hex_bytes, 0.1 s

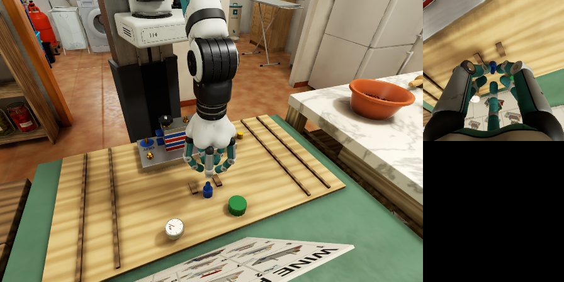R 6 376 370, 0 100 1, 55 1 -84, 27, tips 0 -22 147, 21 -7 147, 12 17 147, -12 17 146, -21 -7 146. Base. Camera 481, 2 63 78, 100 -3 0

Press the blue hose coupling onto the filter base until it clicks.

7D781C81E800800800D56800800800800800800800800800800800800800800800800800800
